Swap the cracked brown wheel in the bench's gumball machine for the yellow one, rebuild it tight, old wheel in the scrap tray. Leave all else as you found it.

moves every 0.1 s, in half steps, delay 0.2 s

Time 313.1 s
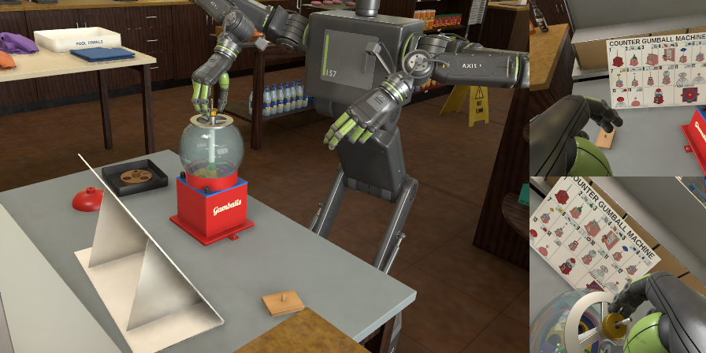C525 R472595552500600500439500421032t515523624i524570625m506570625r490540564l478540557e454529637 L549596511460587530560500580070t515495625i524411625m506411625r490459566l479461560e659552503

R500496500496424501500
R498498501497426502500l501500501e492542519
R498498501498426501500m500499500e487554502
R497498502498424501500l501499501e486558491
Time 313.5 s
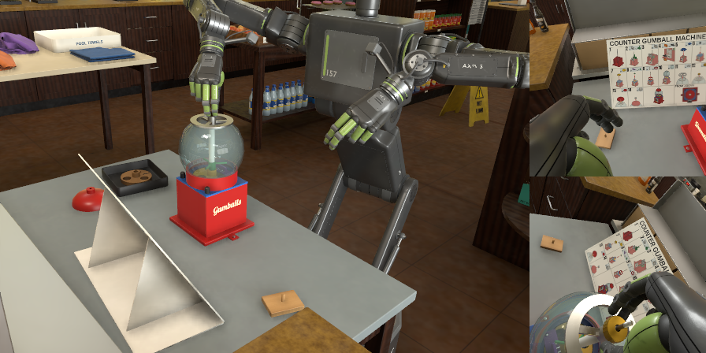C525 R473595552500600500496500400032t515523624i524570625m507570625r490540564l478540557e453537649 L549596511460587530560500580070t515495625i524411625m506411625r490459566l479461560e659552503

R497500502500420503500r500500501e485558474
R498500501500412503500l500499501e485554454
R501500502498402501500t500501500m500501500r500500501l500500501
R503498500498394501500
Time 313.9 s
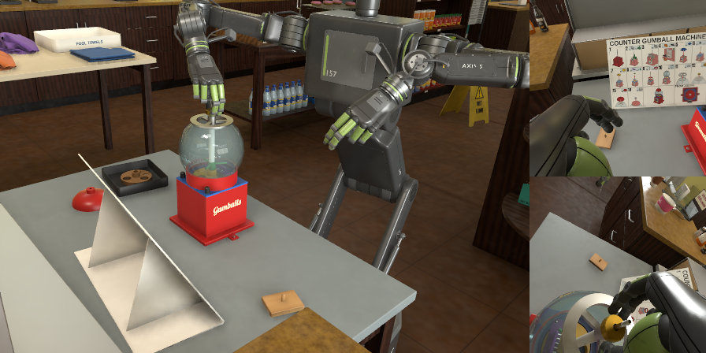C525 R472595552500600501545500411031t515523624i524570625m507569625r490540565l479539558e450549647 L549597511460587530560500580070t515495625i524411625m506411625r490459566l479461560e659552503

R503498500498400501500
R503498500500438500500
hold
hold
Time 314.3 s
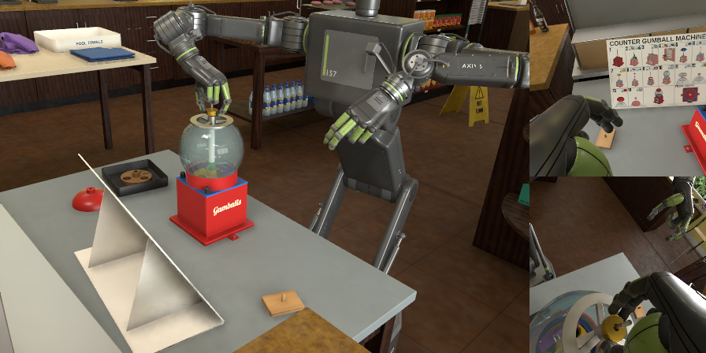C525 R472595552501600500596499471031t515524624i524570625m507570625r490540566l479539559e448555632 L549597511460587530560500580070t515495625i524411625m506411625r490459566l479461560e659552503

hold
hold
hold
hold
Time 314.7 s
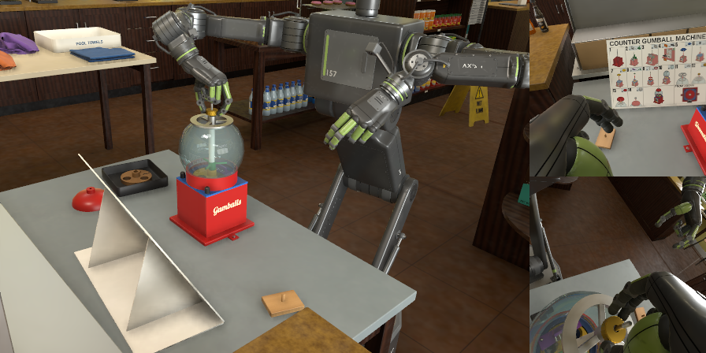C525 R473595552500600500597500474031t515524624i524570625m507570625r490540566l479539559e448555629 L549596511460587530560500580070t515495625i524411625m506411625r490459566l479461560e659552503

R500498500
hold
hold
Rm500499500
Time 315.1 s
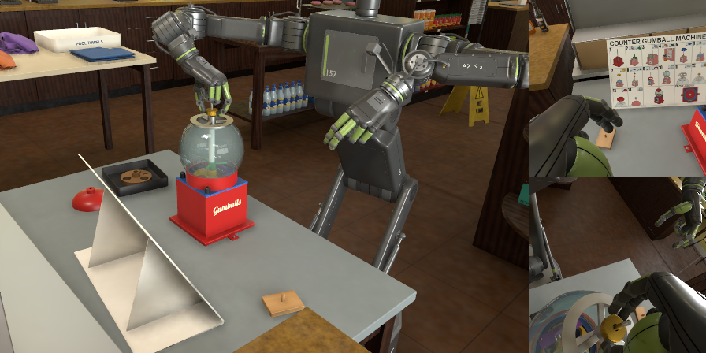C525 R472595552500600500597500474031t515524624i524570625m507570625r490540566l479539559e448555629 L549597511460587530560500580070t515495625i524411625m506411625r490459566l479461560e659552503

Rt500504500i500491500m500495500
R501500502498504501500
R501500502500508500500t500504500i500495500m500495500
R500498503500514500500t500501500i499499500m499499500
R500498503500524500500t501511497i498494498m499495498r500500499l500500499
R500498503500538500500t502522493i498489496m499490496r500500497l500500497e500492530
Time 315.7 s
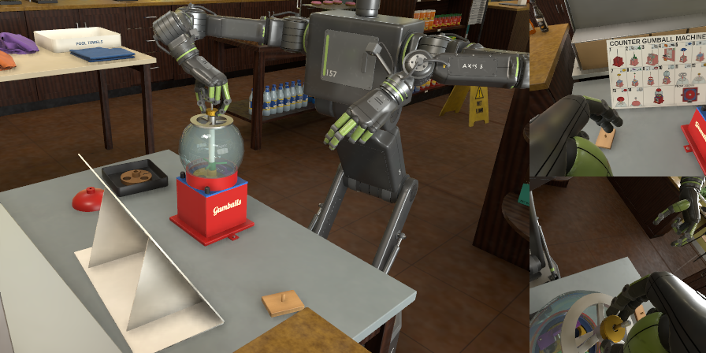C525 R473595552500600500596500472025t515526624i524565626m507566625r490540566l479539559e448555630 L549597511460587530560500580070t515495625i524411625m506411625r490459566l479461560e659552503

R500500503500568500500t503528490i498485495m500487494l501500497
R500498503500594500500r500500497
R501496502499596498500i497485495m500487495r500500497l501501498e509482568
R501496502499590498500t504526491l500500498
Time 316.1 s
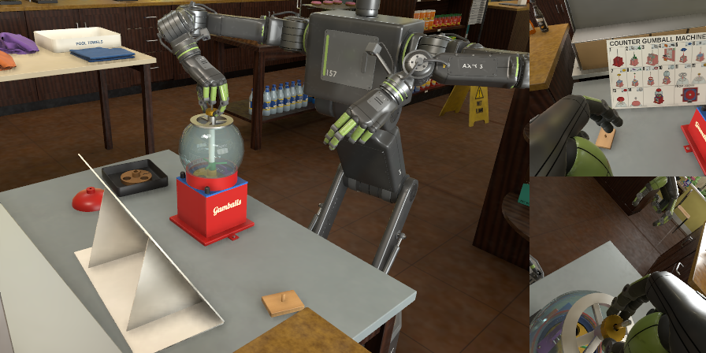C525 R472596552500600501586500450022t514528624i524564625m506565625r490540564l479539557e448554638 L549597511460587530560500580070t515495625i524411625m506411625r490459566l479461560e659552503

R502496503500586500500t505524492i497486496m499488495r500500497l500500498
R504498502500584500500t504519494i498488496m499490496r500500497l500500498
R504498502502582499500t505523492i498486495m499488495l500501498
R502498503502582499500t505526491i498485495m499487495r500501498l500501498e500476483
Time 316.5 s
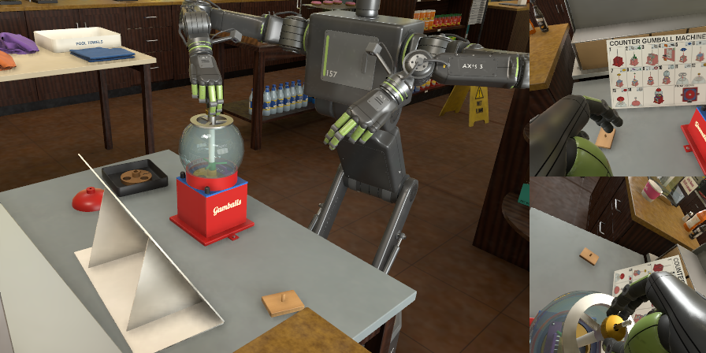C525 R472596552500600500525500403021t514529624i524564625m507565625r490540560l479540554e450551649 L549597511460587530560500580070t515495625i524411625m506411625r490459566l479461560e659552503

R502498503503586500500
R504500505503590500500r500501499l500501499e499466438
R502500503503598500500t506525491r499501499l500501499
R501500504504608499500e507460392
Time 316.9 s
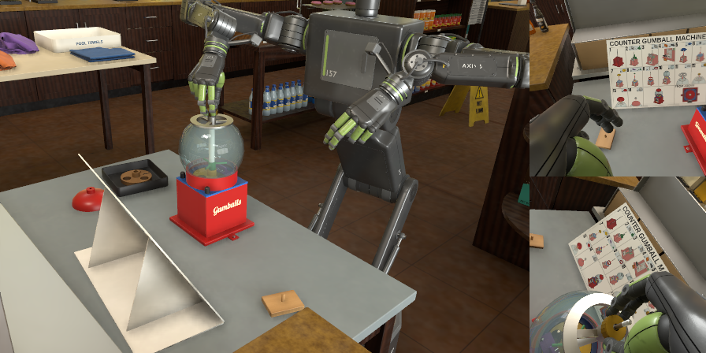C525 R472596551500600500463500407021t514529624i525564625m506565625r491541558l479541552e450546646 L549596511460587530560500580070t515495625i524411625m506411625r490459566l479461560e659552503

R501500504504614499500
R501500504506614501500i496484494r500501499e523468380
R501500504506614501500e539446391
R501500504503614500500e557422405
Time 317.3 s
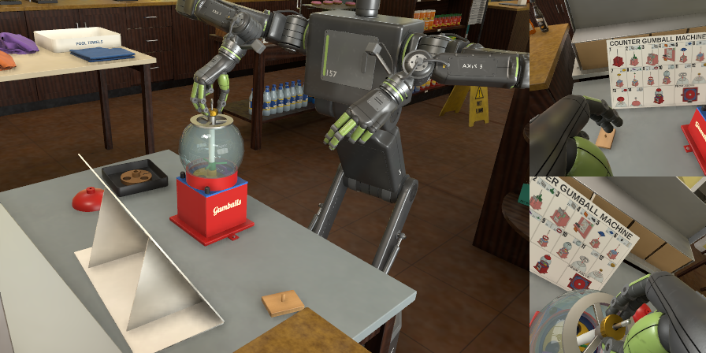C525 R472595551501600499408500460020t516529624i525564626m505564625r490541557l478542551e451539626 L549597511460587530560500580070t515495625i524411625m506411625r490459566l479461560e659552503

R499498506501614502500e560430423
R498498504501608502500t502526490r500501499e550456437
R498498504500586500500e535478456
R498498504500566500500
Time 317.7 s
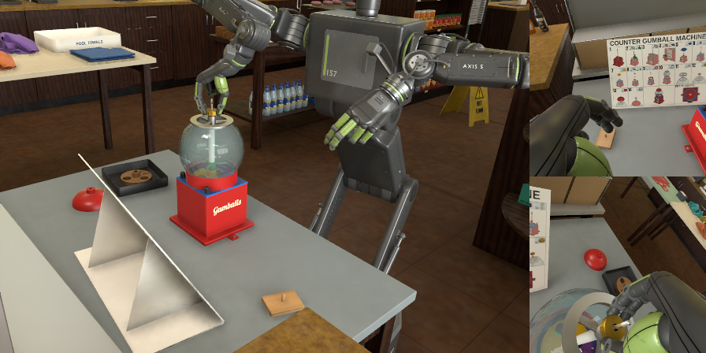C525 R472596551500600500405500532021t517529624i524564625m505564625r490542556l478542551e461525606 L549597510460587530560500580070t515495625i524411625m506411625r490459566l479461560e659552503

R498498504500556500500t502523492i498487496m501491496e510502480
R498498504502550499500t503527490i498485495m501489495e529476478
R498498504500530500500e531468484
Rt504528490
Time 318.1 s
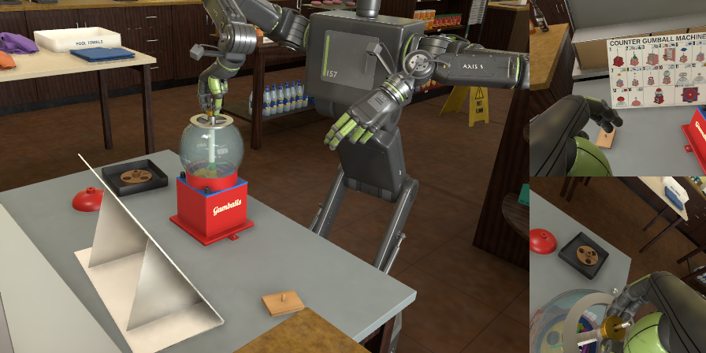C525 R472596551500600500445500584021t515528624i524563625m505563625r490543556l478542551e467523599 L549597511460587530560500580070t515495625i524411625m506411625r490459566l479461560e659552503

R498496504499500498500
Rt504520494i498490497m499492497
R498498504t503515496i498493498m499495498
R498498504500496500500t501505499i499498499m500498499
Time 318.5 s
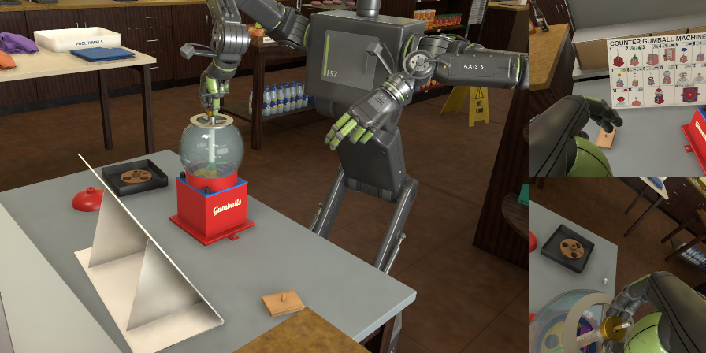C525 R473596551500600500457500590021t514528624i524563625m507564625r490543556l478542551e470519597 L550597511460586530560500580070t515495625i524411625m506411625r490459566l479461560e659552503

R499498506500490500500t500499500i500501500m501501500
R501498504500478500500t500497500i500503500m501503500
R500498503500462500500t500497500i500505500m500505500
R500498503500432500500i500504500m500504500
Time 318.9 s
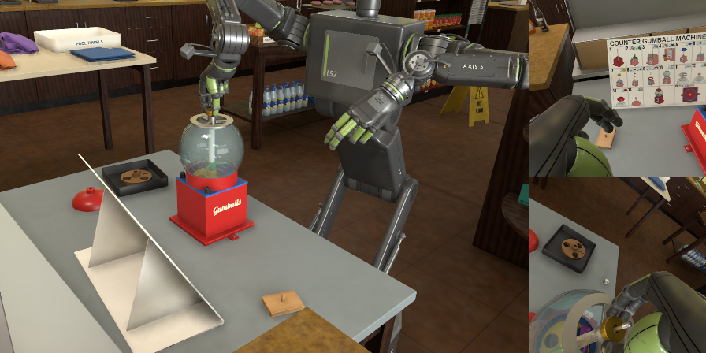C525 R472596552500600500455500589024t514526624i524563625m506564625r490543556l478542551e470519597 L549597511460586530560500580070t515495625i524411625m506411625r490459566l479461560e659552503

R502498503497402500500m500502500e492480539
R504498505497390500500i500501500r500500501l500500501
R502500506499388498500t501500500i500501500r500498504l500500503e458514571
R502500503499386498500t501501500r500497505l500499503
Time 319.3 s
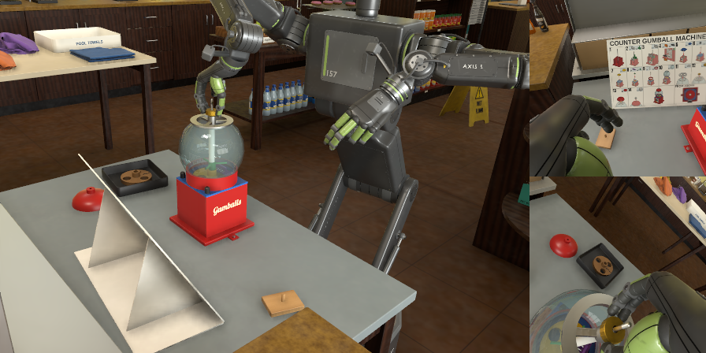C525 R472596551500600500418500557031t514523624i524568625m507569625r490543556l478542551e469516602 L549597510460586530560500580070t515495625i524411625m506411625r490459566l479461560e659552503

R501500502497386500500r500498506l501498506e450540597
R501498502497386500500l501498504
R502498503497388500500r500500503
R501496502496396501500l500500501
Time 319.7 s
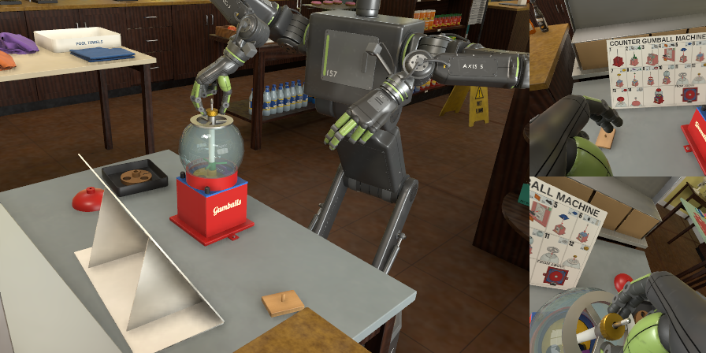C525 R472596552501600500403501475031t515523624i524569625m507569625r490540561l478540555e459520621 L549597511460586530560500580070t515495625i524411625m506411625r490459566l479461560e659552503

R501498502496404501500r500500501
R501498502497410500500m499500500
R500498500497418500500
R500496500497424502500
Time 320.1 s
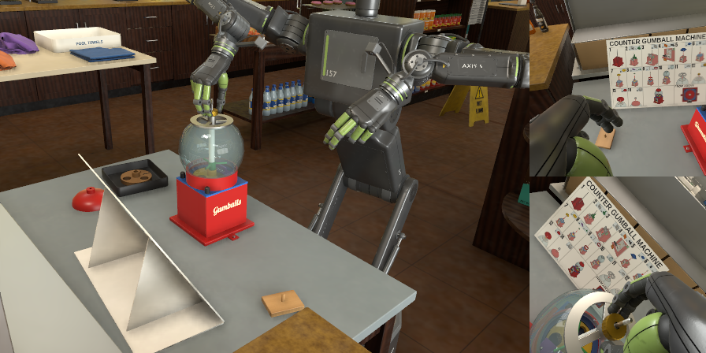C525 R472596552500600500442500419031t515524624i524569625m507570625r490540564l479539558e453532643 L549596511460587530560500580070t515495625i524411625m506411625r490459566l479461560e659552503

R500496500497426502500e494534515
R498498501498426501500r500500501l500500501e488548501
R496500501498426501500r500500502e486554488
R497500502500418503500e484558469
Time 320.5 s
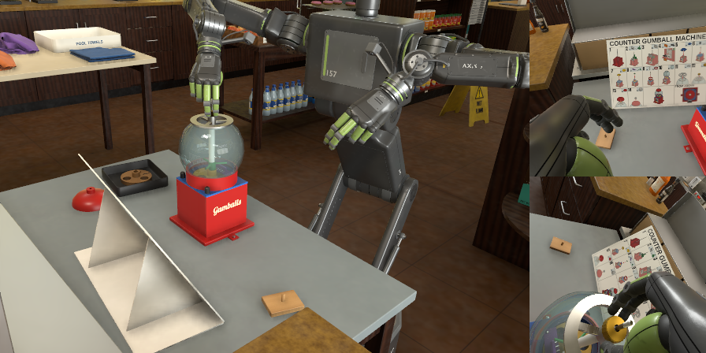C525 R473596552500600500506500400031t515524624i524569625m506570625r490540564l478539558e452540650 L549596511460587530560500580070t515495625i524411625m506411625r490459566l479461560e659552503

R500500503500408503500l501500501e485554454
R501500502498402501500i499500500
R503498500498394501500
R503496500498406501500
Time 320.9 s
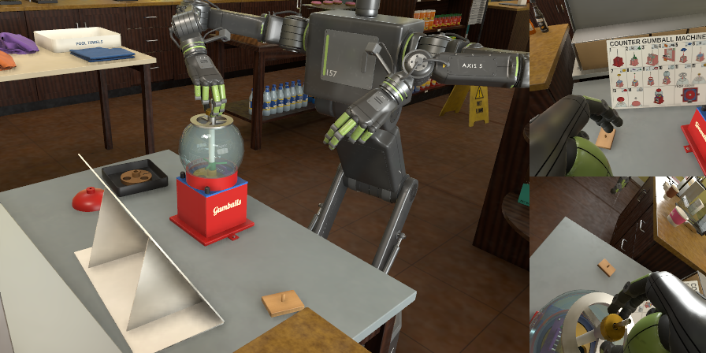C525 R472596552500600500563500423031t515524624i524569625m506570625r490540566l478539559e449552644 L549596511460587530560500580070t515495625i524411625m506411625r490459566l479461560e659552503

R503498500500448500500
hold
hold
hold
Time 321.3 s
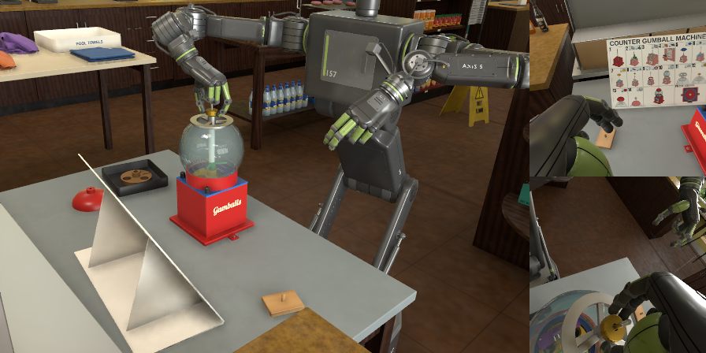C525 R472596551501600500596499474031t515524624i523569625m506570625r490540566l479539559e448555630 L549597510460587530560500580070t515495625i524411625m506411625r490459566l479461560e659552503

hold
Rt500504500i500497500m500497500
R500498500500504500500t500505500i500496500m500495500
R501498502500508500500t500505500i500496500
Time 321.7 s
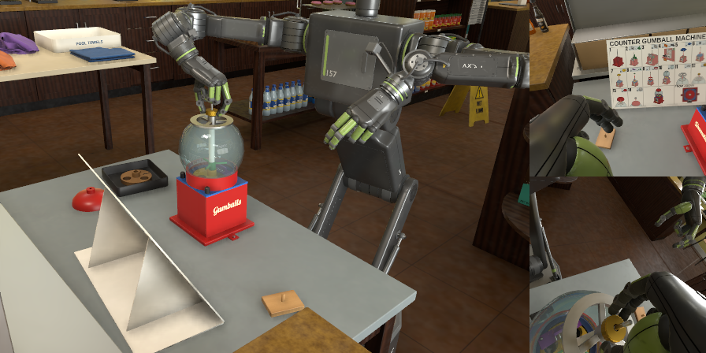C525 R472596552500600500597500474031t515524624i523569625m506570625r490540566l479539559e448555629 L549596511460587530560500580070t515495625i524411625m506411625r490459566l479461560e659552503

R501498502500514500500t500502500i501500500m500495500
R501498502500524500500t501506498i500498499m500498499
R500498503500538500500t502517495i499493498m500493497r500500498l500500498e500492530
R501498504500568500500t503521493i498490497m500492496r500500497
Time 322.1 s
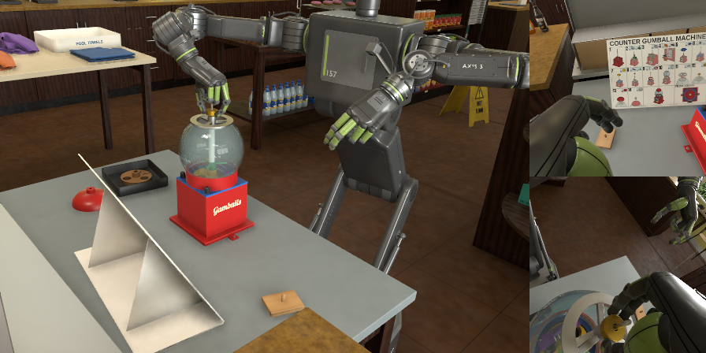C525 R472596552501600500595500468025t514527625i524567625m506566626r490540566l479539559e448555631 L549597511460587530560500580070t515495625i524411625m506411625r490459566l479461560e659552503

R502498503500594500500t503519494m500491496l500500497
R504496505500596500500t504521493i498489497m500490496r500500497e508484571
R505496504500590500500t504523492i498488497m500489496r500500497l501501498
R507496502500586500500t505526491i498486496m500488495l501501498
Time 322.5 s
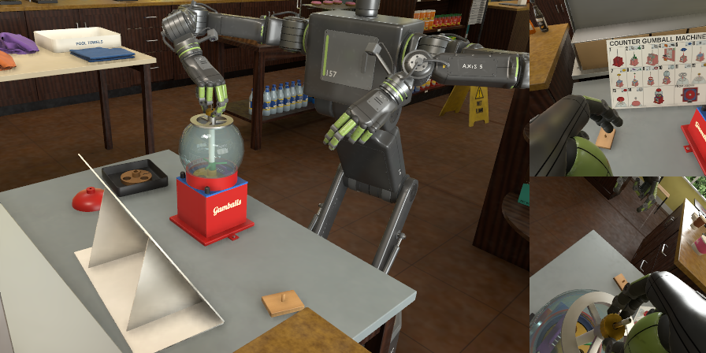C525 R472596552500600501569500428022t514529624i524566625m506565625r490540563l479539557e448553642 L549597511460587530560500580070t515495625i524411625m506410625r490459566l479461560e659552503

R507496502499584498500r500500497l500501498
R507498502502582499500t506526491l500500498e502482499
R507498502502582499500r500501497l500500498
R507498502503584500500e498468461
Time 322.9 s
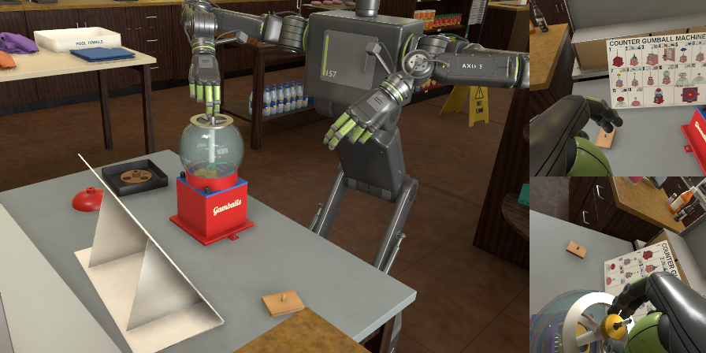C525 R472596552500600500510500400021t512529624i523566625m506565625r490540560l479540555e450550650 L549597511460587530560500580070t515495625i524411625m506411625r490459566l479461560e659552503

R507498502503590500500t507525491m499487495l500501498
R506500501504600502500r499501498
R504500502504608502500e504460392
R501500502504612502500
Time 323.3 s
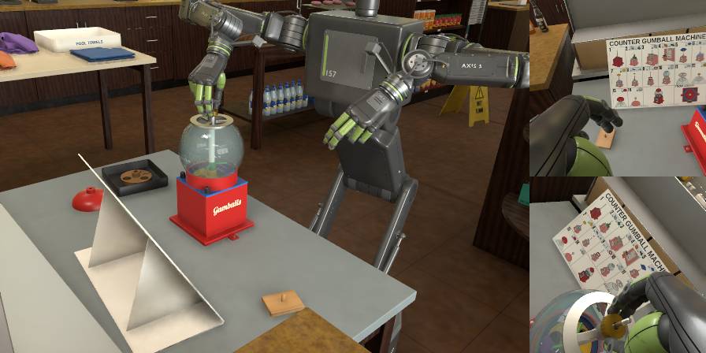C525 R472596552501600500456500410021t513530624i524566625m506566625r490541558l479541553e450545643 L549596511460587530560500580070t515495625i524411625m506411625r490459566l479461560e659552503

R501500502504614502500r500502499e523468380
R501500502504614499500e542444389
R498500501504614499500m501490495e556422405
R497498502504614502500e560430417
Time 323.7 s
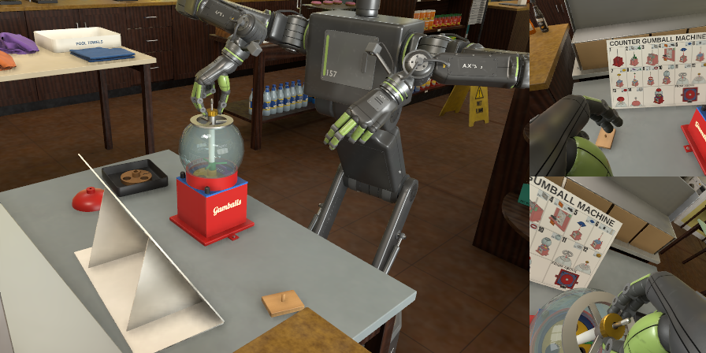C525 R472596552501600499402500480021t515530624i524566625m505564625r490542556l478541551e452537620 L549596511460587530560500580070t515495625i524411625m506411625r490459566l479461560e659552503

R497498502504610502500e551454432
R497498502503588500500e537476452
R495496504503568500500
R495496504500560500500e513500478
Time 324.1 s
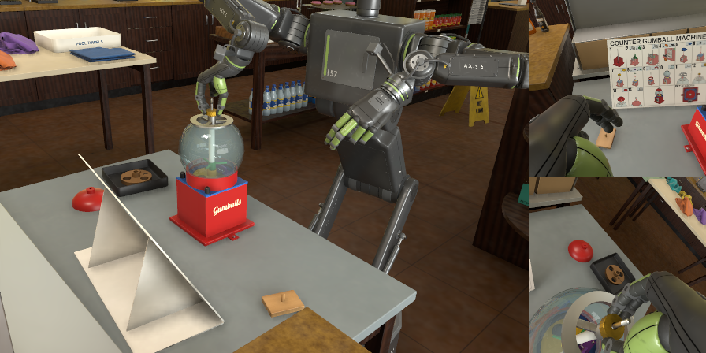C525 R473596551500600499419500559021t515529624i524566625m506564624r490543556l478541551e463524603 L550596511460586530560500580070t515495625i524411625m506411625r490459566l479461560e659552503

R495498504500552500500e532472476
R495496504500530500500e532466483
R495496504
R495496504502502499500t506527490m499490496
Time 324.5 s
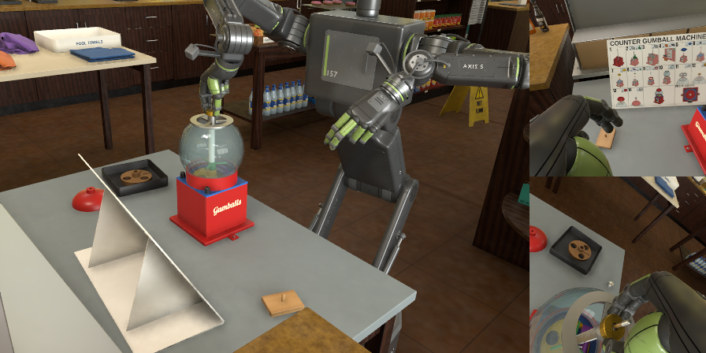C525 R473596551500600499453501588021t514529624i523565625m506564624r490543556l478541551e469520598 L549597511460587530560500580070t515495625i524411625m506410625r490459566l479461560e659552503

hold
hold
R496496505501496502500t505520494i499491498m500493498
R496496505501490502500t501506499i500497500m501498500
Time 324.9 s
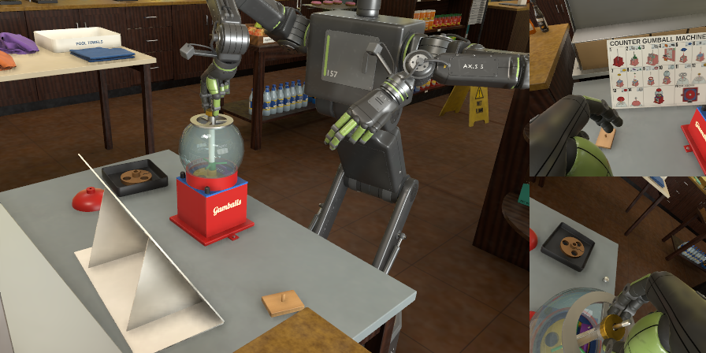C525 R473596551501600499457501590021t513529624i523565625m505564624r490543556l478541551e470519597 L549597511460586530560500580070t515495625i524411625m506411625r490459566l479461560e659552503

R496496505500478500500t500499500i500501500m500501500
R495498504500464500500t500497500i500503500m500504500
R497498502500432500500t500498499i500504499
R501498504502402499500i500502500e493480538
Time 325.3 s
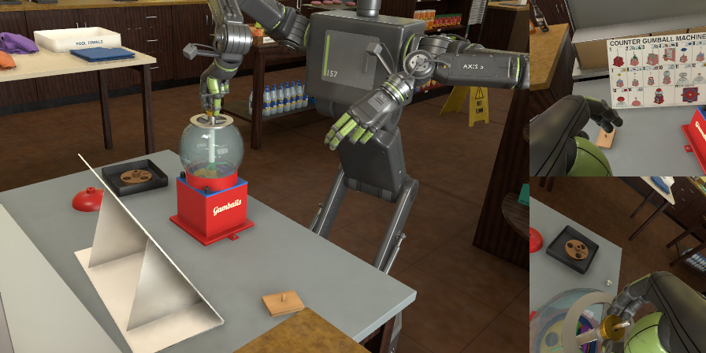C525 R473596551500600499450501587024t514527625i524565625m505564625r490543556l478541551e470518598 L549597511460586530560500580070t515495625i524411625m506411625r490459566l479461560e659552503

R504498505500388500500m500500499
R504498505500386500500e458512571
R502498503499386498500t500499500
R500500503497388500500m501501501r500499502l500499503e446544598
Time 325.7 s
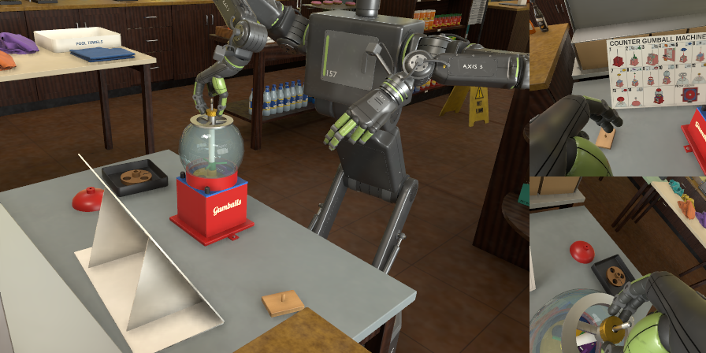C525 R472596551500600500412500548030t514524624i524569625m505568625r490543556l478541551e468515606 L549597510460586530560500580070t515495625i524411625m506410625r490459566l479461560e659552503

R501500502497388500500
R502500503497388500500
R504496502496394501500r500500502
R504496502496402501500
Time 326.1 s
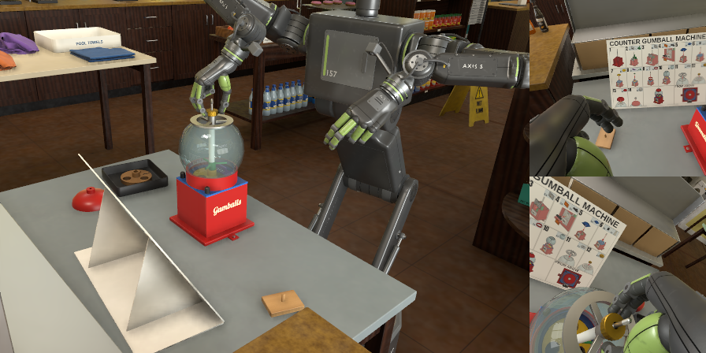C525 R472596552501600500410501456030t514523624i524569625m506568625r490542557l478541553e457524626 L549597511460587530560500580070t515495625i524411625m506411625r490459566l479461560e659552503

R503496500497410500500r500499502e493540568
R500498500497420500500
R500496500497424500500m500498499
R498498501498426501500e491544514
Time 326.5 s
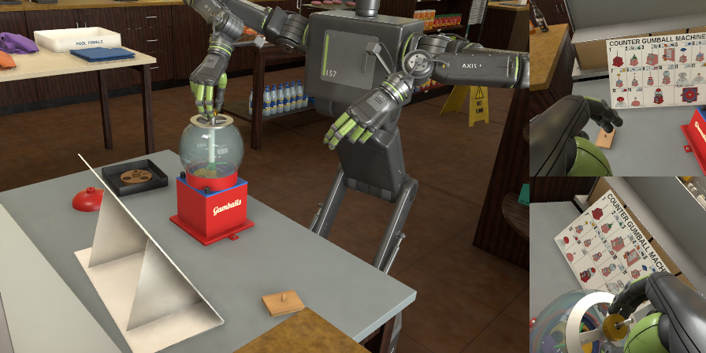C525 R472596552500600500464500407031t514523624i524569625m506570625r490542559l478540554e453534646 L549596511460587530560500580070t515495625i524411625m506411625r490459566l479461560e659552503

R497498500497426502500e487554502
R497500502498426501500t501501500i500501500r500500501l500500501e486556488
R497498502500418503500m500501500r500500502l501499502e486556471
R498500501500408503500m500501501l501498503e486550448
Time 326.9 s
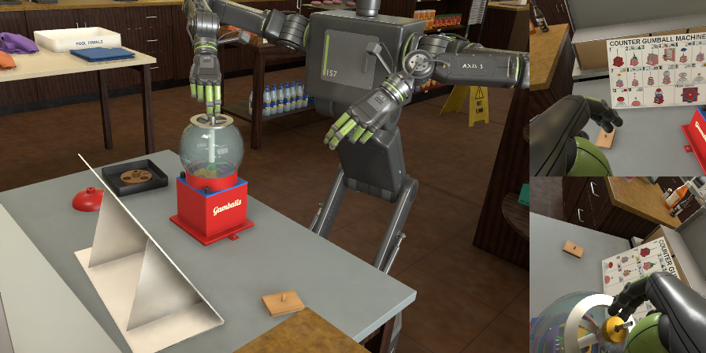C525 R473596552500600500513500401030t514523624i524568625m506568624r490541560l478540554e451543650 L549596511460587530560500580070t515495625i524411625m506411625r490459566l479461560e659552503

R501500502498400501500m500501501r500500502l501499503
R501498502498394501500r500500502
R503498500498406501500m500501500r500500502l500500502
R503498500500448500500r500500502
